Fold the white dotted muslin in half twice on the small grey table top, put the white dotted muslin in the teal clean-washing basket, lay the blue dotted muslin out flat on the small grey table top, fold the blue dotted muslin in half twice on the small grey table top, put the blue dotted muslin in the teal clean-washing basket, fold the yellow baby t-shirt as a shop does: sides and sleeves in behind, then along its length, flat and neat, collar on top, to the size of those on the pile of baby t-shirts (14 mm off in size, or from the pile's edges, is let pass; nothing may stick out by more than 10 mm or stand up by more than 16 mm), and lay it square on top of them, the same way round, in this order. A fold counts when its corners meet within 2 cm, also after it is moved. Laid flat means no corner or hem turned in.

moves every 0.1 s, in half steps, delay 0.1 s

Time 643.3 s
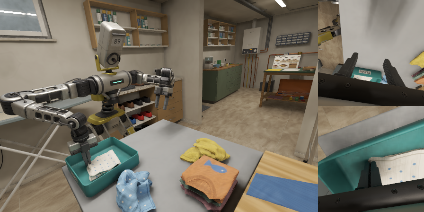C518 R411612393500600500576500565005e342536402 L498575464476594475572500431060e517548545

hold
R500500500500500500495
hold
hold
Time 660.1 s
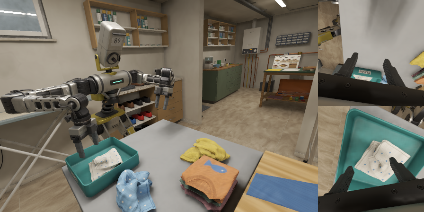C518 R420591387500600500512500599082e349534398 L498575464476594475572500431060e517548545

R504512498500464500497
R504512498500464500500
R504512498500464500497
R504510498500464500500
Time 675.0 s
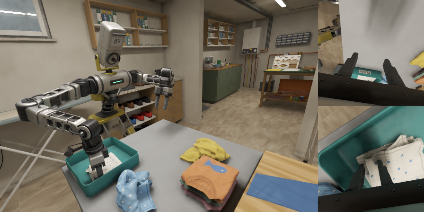C518 R435610370500600500449500586034e368540392 L498575464476594475572500431060e517548545

R495450516500518500500
R491462528500526500508
R491470534500532500500
R489474534500532500509
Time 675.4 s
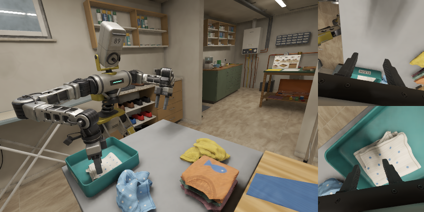C518 R433601375500600500465500594053e364538392 L498575464476594475572500431060e517548545

R489476532500532500500
R489476530500532500507
R489478528502532500500
R489482527502532500507
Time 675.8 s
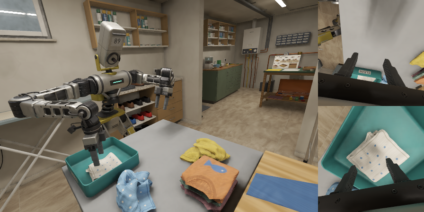C518 R431596382500600500489500599069e360537393 L498575464476594475572500431060e517548545

R489486523500532500500
R489490519500534500507
R489492519500532500500
R489492517502532500505
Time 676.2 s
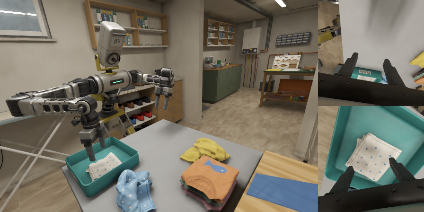C518 R429593386500600499513501599083e357536394 L498575464476594475572500431060e517548545

R489494515502532500500
R493496512500528500500
R494496508500522502500
R496498504500518502500
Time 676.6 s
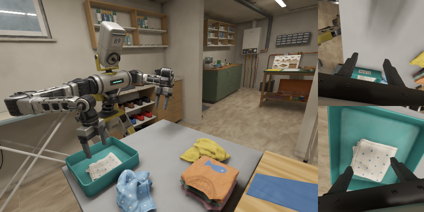C518 R427592389500600500534500594088e355536395 L498575464476594475572500431060e517548545

R498500502500510500500
R498500500500502500503
hold
R500500500
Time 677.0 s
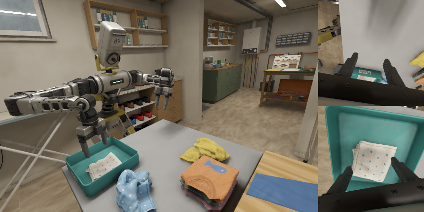C518 R427592389500600500538500593091e355536395 L498575464476594475572500431060e517548545

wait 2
R496500496500494500496
R492500494500486500491
R488502491500478500500
R483502489500472500495
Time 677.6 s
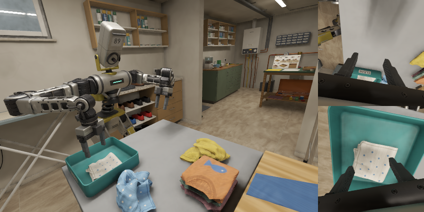C518 R425592388500600500531500595082e354536396 L498575464476594475572500431060e517548545

R481504485500468500500
R481504485500466500494
R481506485500466500500
R481508487500466500494
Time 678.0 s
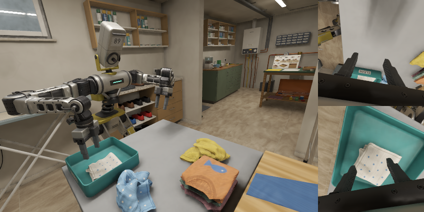C518 R422593385500600500507500600071e350535397 L498575464476594475572500431060e517548545

R481508487500466500500
R483510487500466500494
R485510489500466500500
R487512489500466500493
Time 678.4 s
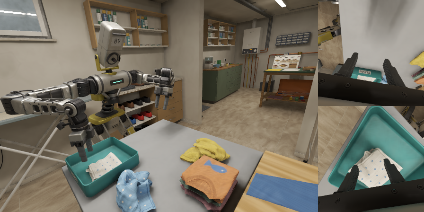C518 R418595382500600500482500598059e347535399 L498575464476594475572500431060e517548545

R487514489500468500500
R488518491500468500493
R488520491500466500500
R488524491500466500494
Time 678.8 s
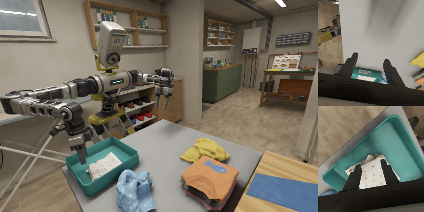C518 R415598380500600500458500591045e346535400 L498575464476594475572500431060e517548545

R492528492500468500500
R494530494500470500496
R496526496500474500500
R498520498500482500500
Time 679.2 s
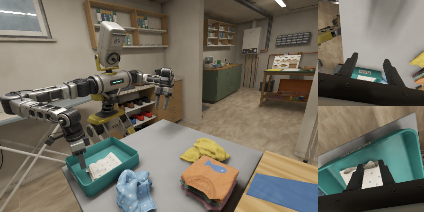C518 R413604379500600500438500579035e346535400 L498575464476594475572500431060e517548545

R498512500500490500500
hold
hold
hold
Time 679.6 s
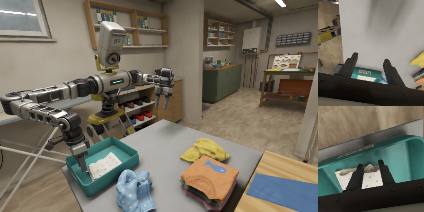C518 R413606378500600500433500574035e346535400 L498575464476594475572500431060e517548545

R504502498498502500488
R506504498498500502473
R506508500498500504500
R506510500496500504493
R506512500
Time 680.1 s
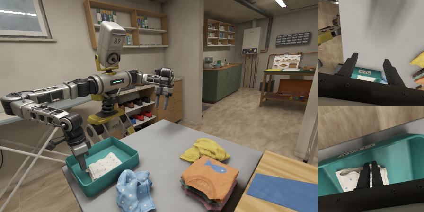C518 R414608378498600499433500574000e348536399 L498575464476594475572500431060e517548545

R504514500
R500516500
R498516500
R498514500
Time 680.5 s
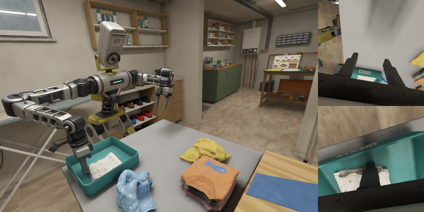C518 R414611378497600498433500574000e349537398 L498575464476594475572500431060e517548545

R498512500
R498510500
R496508500
R496506502
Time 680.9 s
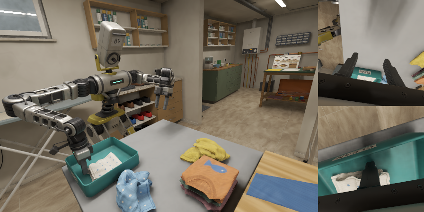C518 R414613378498600498433500574000e349537398 L498575464476594475572500431060e517548545

R496506504
R496506506
R494506510
R495506512
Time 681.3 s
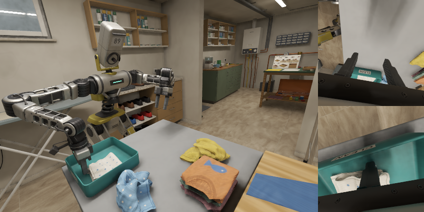C518 R414613379498600497433501574000e348537398 L498575464476594475572500431060e517548545

R495506512
R494506510
R494506510
R494506508
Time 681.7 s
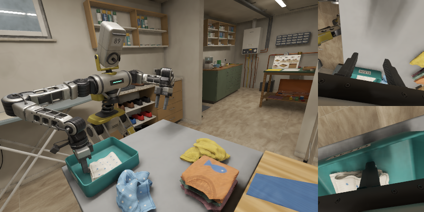C518 R413613381498600497433501574000e347536399 L498575464476594475572500431060e517548545

R496506508
hold
hold
hold
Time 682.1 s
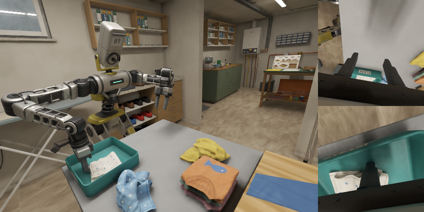C518 R413613382498600497433501574000e347536399 L498575464476594475572500431060e517548545

R498500502502502500500
R498494502504502498500
R498484500504504498500
R496478498504506498522
R494478498502508498500
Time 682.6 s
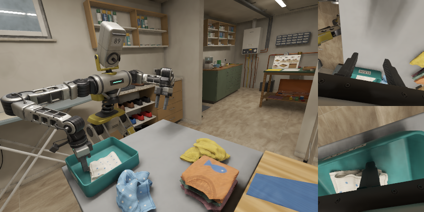C518 R412611382499600499435500576000e346535400 L498575464476594475572500431060e517548545

R492482496500508498540
R490486496500508500521
R490490496500506500515
R492494498500506500500
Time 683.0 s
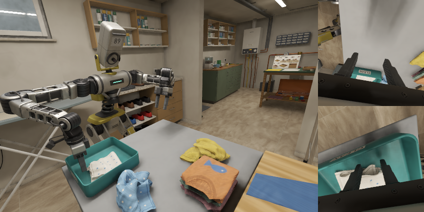C518 R410607381500600500440500580055e343534401 L498575464476594475572500431060e517548545

R494496498
hold
hold
hold
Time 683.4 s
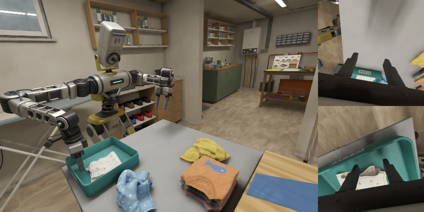C518 R410606381500600500441500581055e343534402 L498575464476594475572500431060e517548545

R500502498500498500489
R500504496502494498470
R498506496504488496500
R496508496504486494484
